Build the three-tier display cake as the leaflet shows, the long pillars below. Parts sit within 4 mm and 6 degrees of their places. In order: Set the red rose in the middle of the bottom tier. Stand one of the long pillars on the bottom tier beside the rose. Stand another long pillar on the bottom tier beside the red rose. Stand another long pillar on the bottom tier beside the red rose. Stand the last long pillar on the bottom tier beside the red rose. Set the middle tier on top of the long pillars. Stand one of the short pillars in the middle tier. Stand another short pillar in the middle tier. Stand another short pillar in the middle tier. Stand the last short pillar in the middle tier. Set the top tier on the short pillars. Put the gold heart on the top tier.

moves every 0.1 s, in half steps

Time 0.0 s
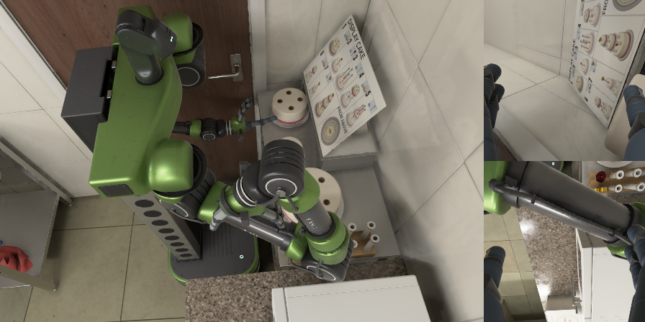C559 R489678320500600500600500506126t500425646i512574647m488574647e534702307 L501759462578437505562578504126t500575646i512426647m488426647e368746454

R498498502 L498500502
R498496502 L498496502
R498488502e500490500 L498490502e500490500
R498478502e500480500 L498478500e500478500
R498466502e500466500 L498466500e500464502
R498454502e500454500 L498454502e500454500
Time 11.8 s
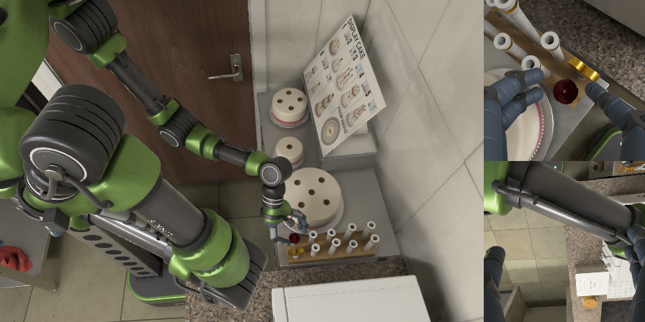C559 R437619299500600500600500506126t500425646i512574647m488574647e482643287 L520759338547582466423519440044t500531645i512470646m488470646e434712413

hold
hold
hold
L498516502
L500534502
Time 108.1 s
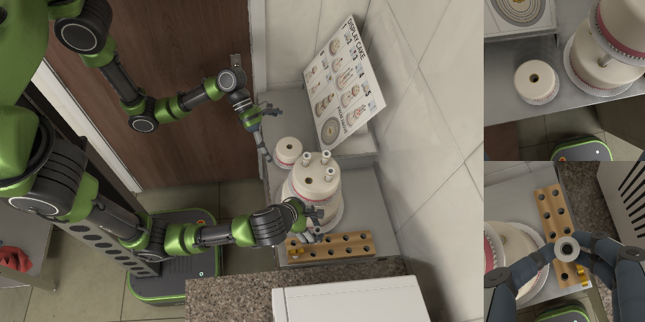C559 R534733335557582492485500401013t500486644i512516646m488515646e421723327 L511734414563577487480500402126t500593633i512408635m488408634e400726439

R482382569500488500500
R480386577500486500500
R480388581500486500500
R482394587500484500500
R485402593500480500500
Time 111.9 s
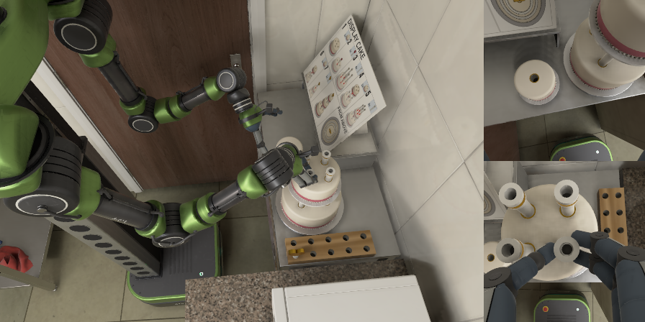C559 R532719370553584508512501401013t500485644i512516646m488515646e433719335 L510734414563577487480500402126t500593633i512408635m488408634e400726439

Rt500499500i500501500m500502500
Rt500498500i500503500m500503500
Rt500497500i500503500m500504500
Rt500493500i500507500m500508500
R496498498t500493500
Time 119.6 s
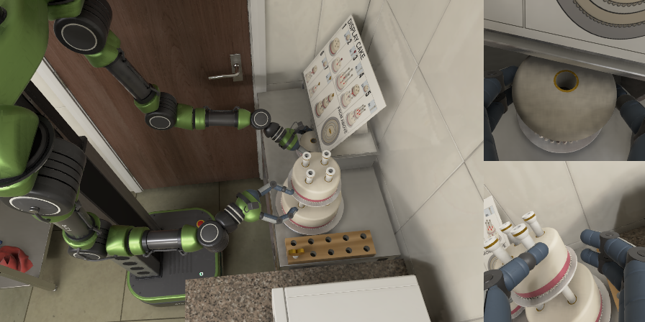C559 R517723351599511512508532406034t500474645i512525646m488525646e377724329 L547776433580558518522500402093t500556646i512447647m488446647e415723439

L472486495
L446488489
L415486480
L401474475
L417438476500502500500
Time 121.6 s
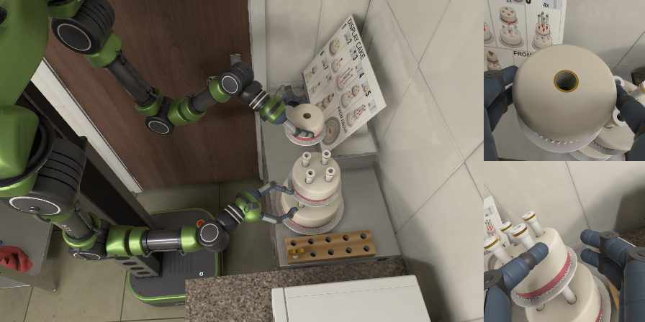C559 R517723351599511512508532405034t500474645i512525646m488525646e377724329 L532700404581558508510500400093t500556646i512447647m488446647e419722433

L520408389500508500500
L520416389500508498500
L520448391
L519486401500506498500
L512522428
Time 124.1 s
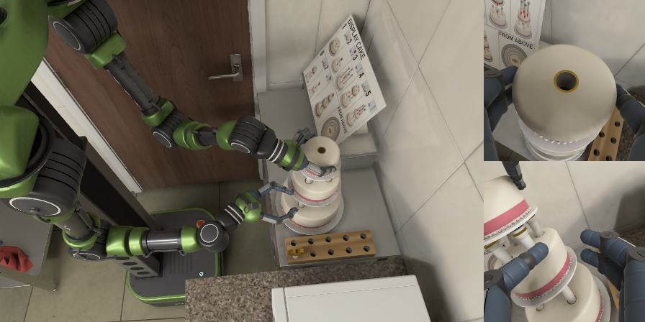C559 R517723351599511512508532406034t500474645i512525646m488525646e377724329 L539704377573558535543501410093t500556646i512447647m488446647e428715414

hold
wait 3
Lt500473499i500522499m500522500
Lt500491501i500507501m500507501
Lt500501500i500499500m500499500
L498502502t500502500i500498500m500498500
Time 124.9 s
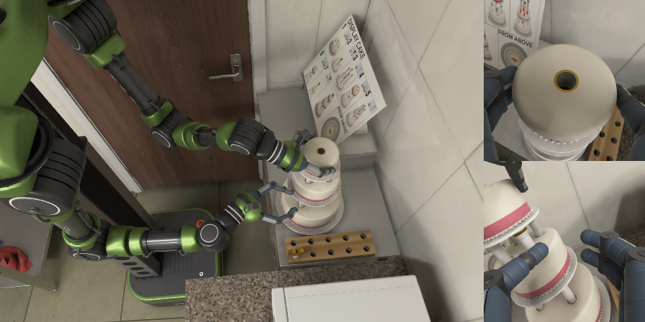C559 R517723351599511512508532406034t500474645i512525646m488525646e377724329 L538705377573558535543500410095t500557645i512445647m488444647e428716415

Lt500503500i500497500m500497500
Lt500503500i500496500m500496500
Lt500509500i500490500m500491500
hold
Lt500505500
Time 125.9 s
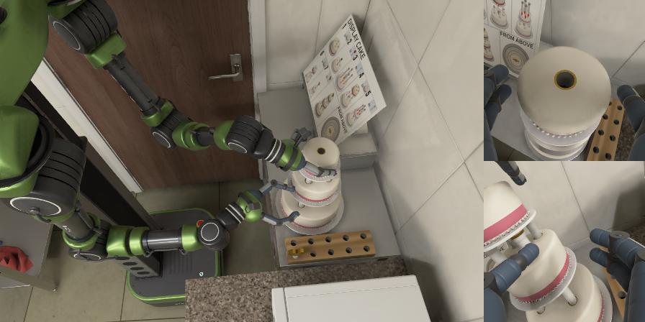C559 R518723350599512509504536407057t500462646i512536646m488537646e377724329 L536701376574558535542501409116t500567645i512434647m488434647e428715414

R525512489530530509500t500496500 L421484520500518506500
R525518485533534514500 L402522541498528508500
R525524483533536516500 L393552555497534510500
R525532481533536520500 L389572562497538512500
R525536479533536520500 L387580564497540512500
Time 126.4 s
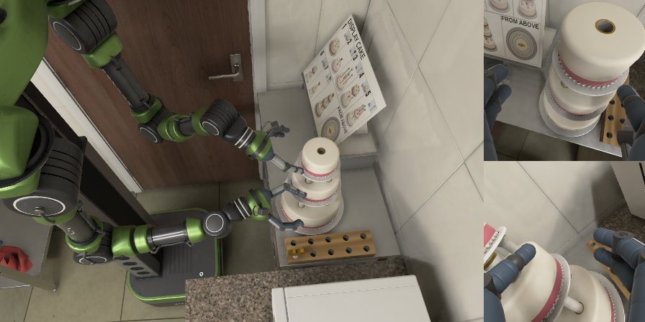C559 R524728346597522490479554419062t500460646i512539646m488539646e380724327 L517708384575563519523501403116t500567645i512434647m488434647e414722425

R523540477531536522500 L387582564497540514500
R521546475531536524500 L387582564497540512500
R519548473529536525500 L387582562497540512500
R517550475529536527500 L391578561497538512500
R515552477527538529500 L405566551497530510500
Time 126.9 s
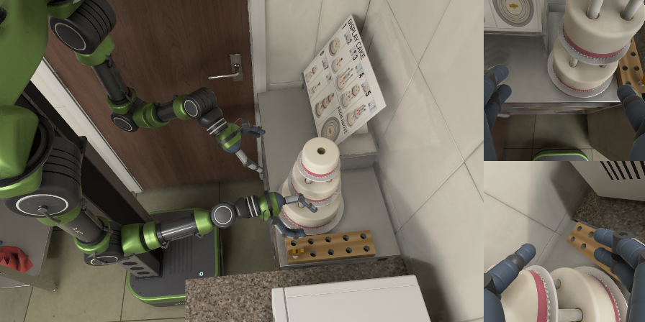C559 R528738341587541473451564440062t500460646i512539646m488539646e386725326 L495725395572569497495501400116t500567645i512434647m488434647e387726441

R513552479524536531500 L424550540500520508500
R509554478522536531500 L451530524500512504500
R505552478520536533500
R503550480518536533500 L488506503
R499546482518536535500
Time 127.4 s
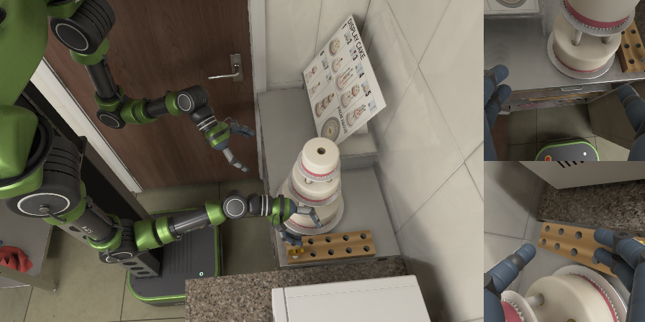C559 R530749336567564461426557465062t500460646i512539646m488539646e395726328 L487730399570571492488500401116t500567645i512434647m488434647e374724444

R497542484516536537500
R493538486514536537500
R489532485512534539500
R485526487512534541500
R483516487510532541500
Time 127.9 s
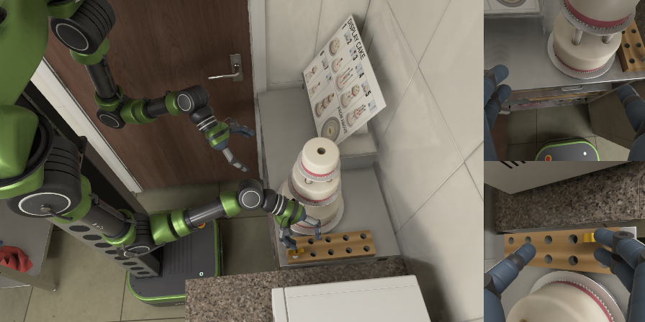C559 R528757333537581455408537489062t500460646i512539646m488539646e407726331 L487730399570571492488500401116t500567645i512434647m488434647e374724444

R481508487508530542500
R479500487506528542500
R479498489506526542500
R480510491504522534500
R484524495503516524500
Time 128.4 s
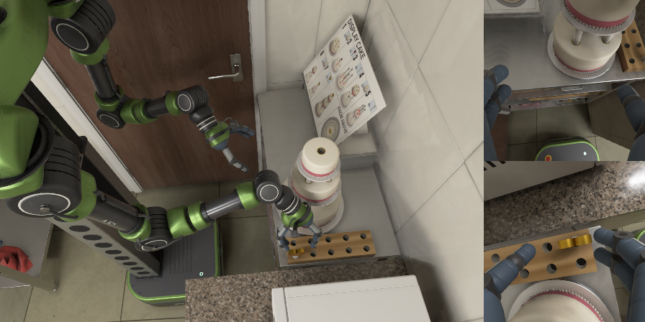C559 R524758331506589455401511508062t500460646i512539646m488539646e419724335 L487730399570571492488500401116t500567645i512434647m488434647e374724444

R490526497501508514500
R494516498
hold
hold
hold
R498520502
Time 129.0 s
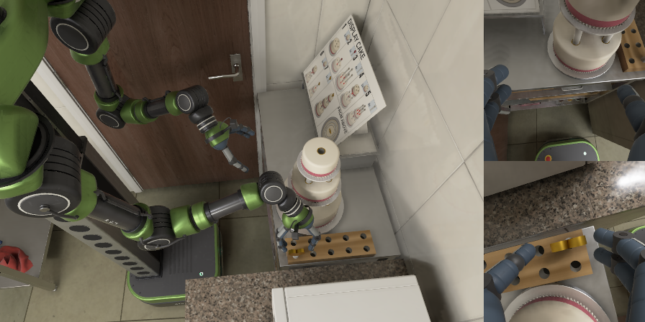C559 R523761330501589455401506510062t500460646i512539646m488539646e422723335 L487730399570571492488500401116t500567645i512434647m488434647e374724444

R496538502
R496554502
R496558502
R498542502
R498524500
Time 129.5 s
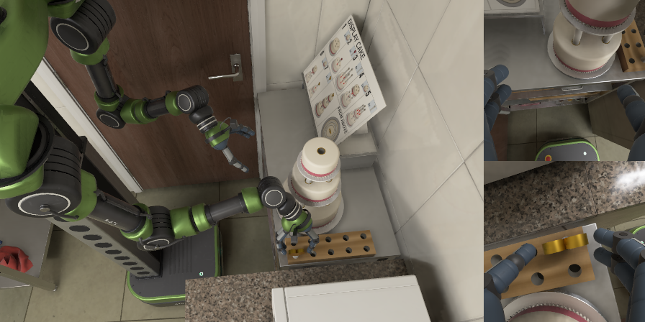C559 R522770331501589455401506510062t500460646i512539646m488539646e421723335 L487730399570571492488500401116t500567645i512434647m488434647e374724444

hold
Rt500504500i500496500m500496500
Rt500505500i500495500m500490500
Rt500505500m500494500
Rt500505500i500495500m500495500
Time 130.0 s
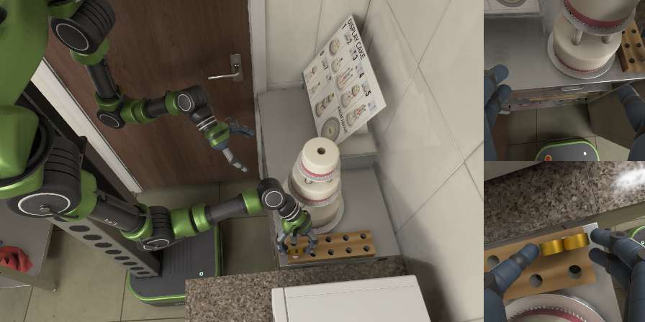C559 R522772330501589455401506510053t500464646i512535646m488533646e421723335 L487730399570571492488500401116t500567645i512434647m488434647e374724444

Rt500505500i500495500m500496500
Rt500504500i500495500
Rt500503499i500498500m500498500
Rt500508498i500495499m500496499
Rt500512497i500490498m500492498
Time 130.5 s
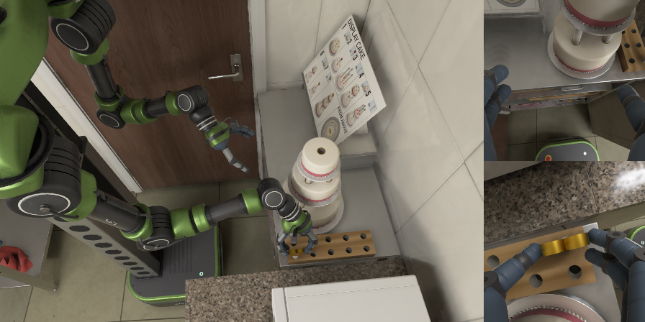C559 R522772330501589455401506510045t500469645i512532646m488529646e421723335 L487730399570571492488500401116t500567645i512434647m488434647e374724444

Ri500489498
R498494500t500511498i500487498m500494499
R498476500t500509498i500488498m500497500
R498452500t500506499i500490498m500500501
R498432500t500503500i500491499m500503501
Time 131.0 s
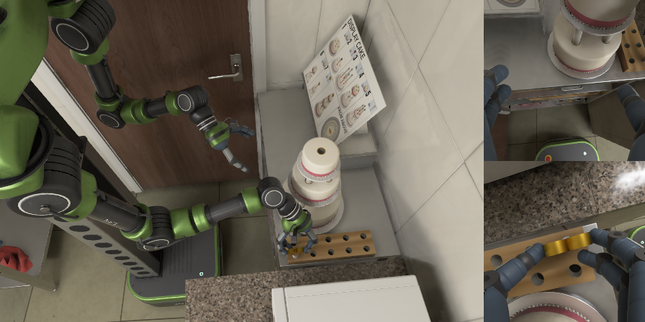C559 R523769330501589455401506510039t500472645i512534647m488521645e421723335 L487730399570571492488500401116t500567645i512434647m488434647e374724444

R498422500500500498500t500502500i500492499m500504501
R504432502497494490500t500501500i500493499m500504501
R508450504491488478500t500501500i500494499m500504501
R512470503488482467500i500495499
R512482503486478461500i500493499m500501500
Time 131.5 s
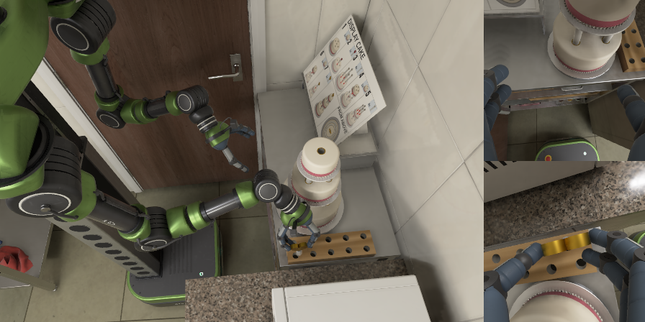C559 R524757331512587452401516505043t500469645i512533647m488526646e418724334 L487730399570571492488500401116t500567645i512434647m488434647e374724444

R510488501486476459500t500504500
R508490500486476459500t500504499i500493499m500499500
R504492498486474459500t500505499i500493499
R500490498488472459500t500504499i500494499
R496490498490470459500
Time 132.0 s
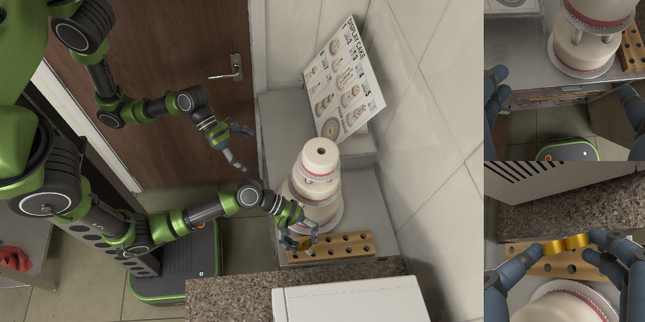C559 R527755331543575450410542486043t500470645i512532647m488526646e405726331 L487730399570571492488500401116t500567645i512434647m488434647e374724444

R494486498492468460500t500503499i500495499
R496484502494466462500m500501500
R498478506496464466500
R501472512498460468500i500493499m500500499
R505466516499458472500t500505500i500492499m500499500
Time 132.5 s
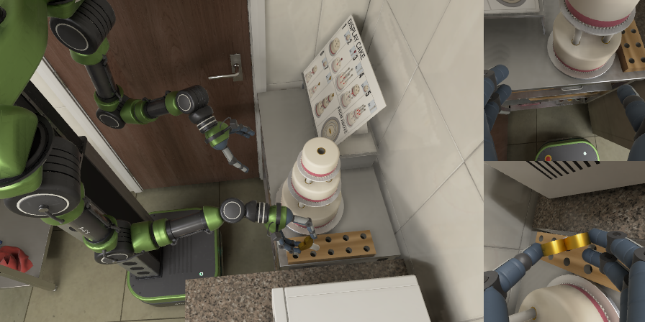C559 R527751331571558460430562465043t500470645i512533647m488526646e391726327 L487730399570571492488500401116t500567645i512434647m488434647e374724444

R509464520499460478500i500491499m500498500
R513460523499464482500t500506499m500498500
R517456521499468486500t500505499i500493499m500499500
R525444525497464490500t500503499i500494499m500501500
R535428530494458492500t500502500i500495499m500502500
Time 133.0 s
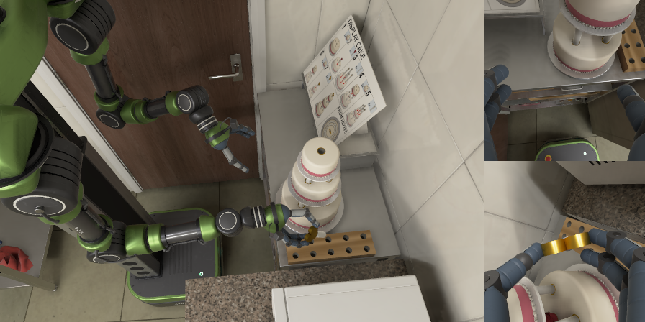C559 R531743336586548480449570450042t500470646i512533647m488525646e388726328 L487730399570571492488500401116t500567645i512434647m488434647e374724444

R544412532490454496500m500503500
R550400533486452499500i500496499
R553390531480454503500i500495499m500501500
R555380529476458507500i500494499m500499500
R553372527469462510500t500504499i500493499
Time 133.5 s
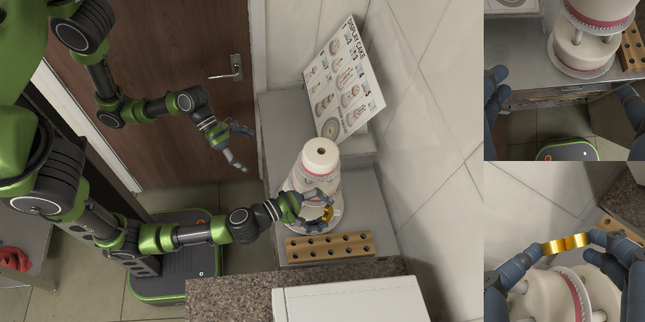C559 R541723343589546503469564430044t500469646i512533647m488527646e402726329 L487730399570571492488500401116t500567645i512434647m488434647e374724444

R549366524467466514500
R541362526465470518500i500494499 L498498500
R533360528465474522500t500503499
R520364537465478526500
R508370548464482532500
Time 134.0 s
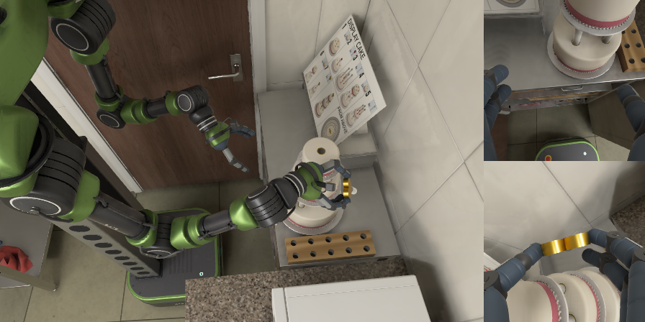C559 R550696349581558509479543412043t500469645i512532647m488526646e430721329 L487730399570571492488500401116t500567645i512434647m488434647e374724444

R491384564468484536500t500504499i500493499m500499500
R478398575472484539500t500505499i500492499
R466420586476482541500
R457438594478482541500m500499500
R449460598478482541500i500493499
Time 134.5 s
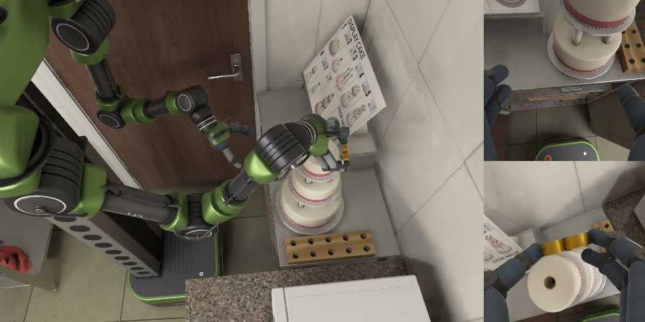C559 R546678364563578504483519403042t500470645i512532647m488525646e456706337 L487730399570571492488500401116t500567645i512434647m488434647e374724444

R445476595480482541500i500494499
R454504574484484533500t500504500m500501500
R468526548491490522500t500503500
R481534523495494512500
Ri500495499m500501500
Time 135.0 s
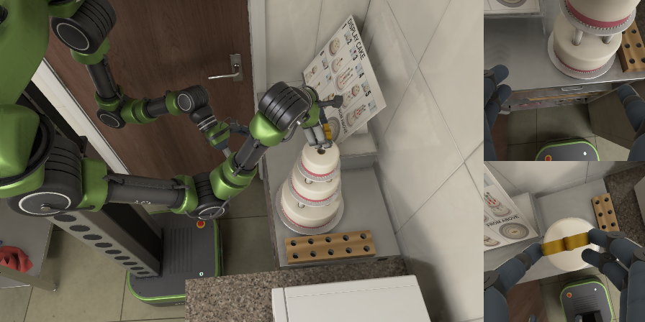C559 R538679378546589500489506401043t500469646i512532647m488526646e461700346 L487730400570571492488500401116t500567645i512434647m488434647e374724444

R496510502
hold
hold
hold
Ri500494499
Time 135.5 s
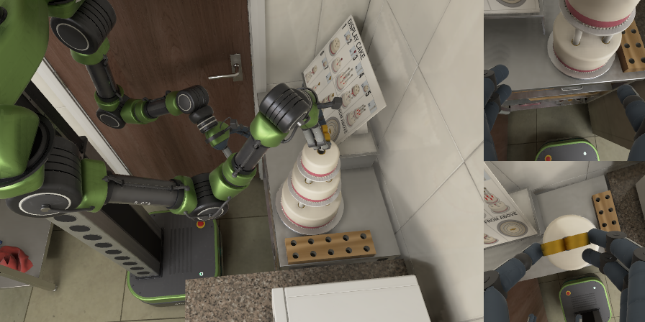C559 R538680378545589501490506401043t500469646i512532647m488526646e461700346 L487730399570571492488500401116t500567645i512434647m488434647e374724444

hold
hold
R496496498
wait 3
R498506500500502498500
R498512500
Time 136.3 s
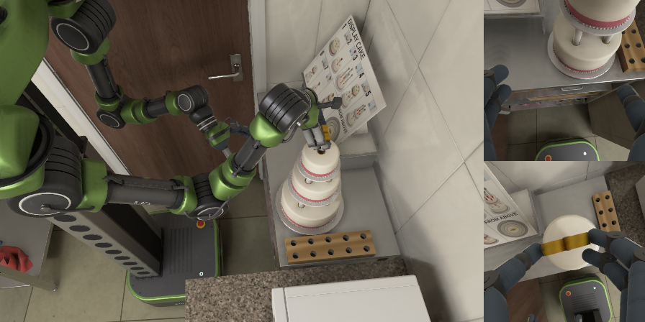C559 R538680378545589501489506401043t500469646i512532647m488526646e461700346 L487730399570571492488500401116t500567645i512434647m488434647e374724444

R498520500500502498500
R498524500500502498500
R498532500
R496542500
R496546500
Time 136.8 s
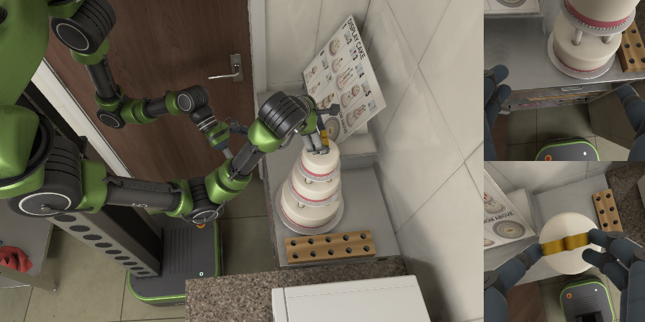C559 R538687378546589500488506401043t500469646i512532647m488526646e457704345 L487730399570571492488500401116t500567645i512434647m488434647e374724444

R496544500
R496532498
R498516498
hold
hold
hold
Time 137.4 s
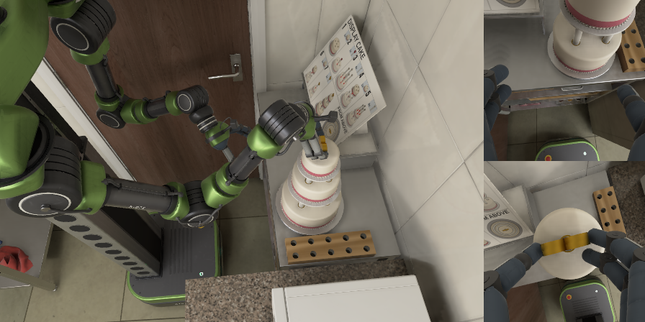C559 R538692378546589500488506401043t500469646i512532647m488526646e453707344 L487730399570571492488500401116t500567645i512434647m488434647e374724444

Rt500502500i500497500
Rt500501500i500500501
Rt500498500i500502500m500502500
Rt500497500i500502500m500503500
Rt500496500i500504499m500505500
Rt500492500i500507500m500510501
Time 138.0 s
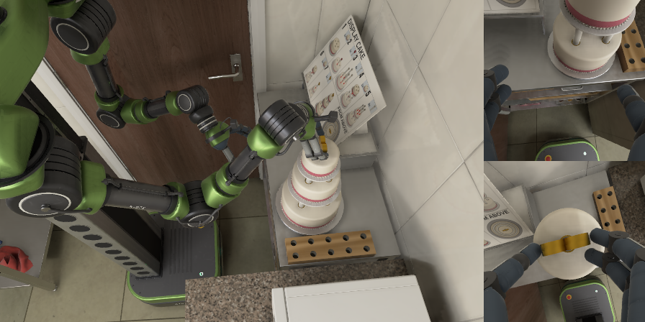C559 R538692378546589500488506401051t500466646i512536647m488530646e453707344 L487730399570571492488500401116t500567645i512434647m488434647e374724444

Ri500505500m500510501
Ri500502500m500507500
hold
Rm500502500
R498486500
R498462500
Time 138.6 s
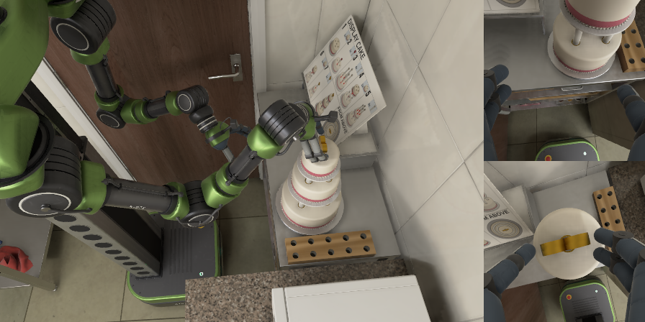C559 R538692378546589500488506401063t500460646i512539647m488539647e453707344 L487730399570571492488500401116t500567645i512434647m488434647e374724444

R495444490
R492438470500500498500
R487452439498500494500
R483480405497500490500
R478504381495500488500
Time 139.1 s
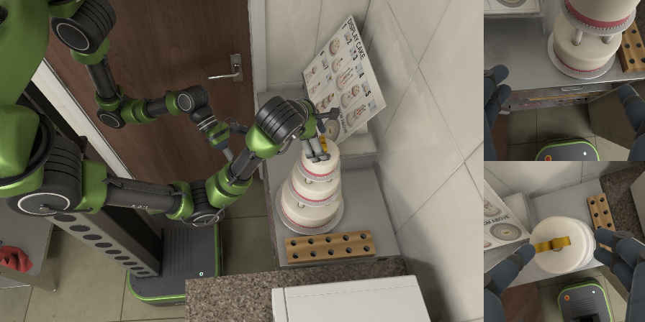C559 R537682371549587500489506401063t500460646i512539647m488539647e457704342 L487730399570571492488500401116t500567645i512434647m488434647e374724444

R477518369495500488500
R475524367495500488500
R477524367493500488500
R475526367493500486500
R475526369493500486500
